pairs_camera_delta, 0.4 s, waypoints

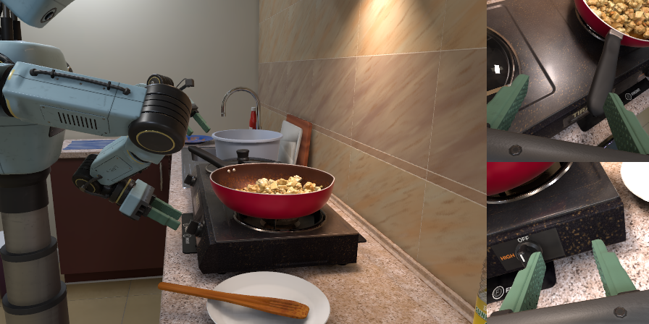R -160 134 934, 84 51 21, 9 24 -97, 50. L -146 -104 1288, 63 74 -25, -53 17 -83, 80. Camera 448, 0 -97 -23

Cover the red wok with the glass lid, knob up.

R: position x=-18 y=+11 z=+62 rotation rx=+0.0 ry=-1.7 rz=-7.0 | L: position x=+32 y=-6 z=+61 rotation rx=+0.5 ry=-20.6 rz=-2.7 grip=+5
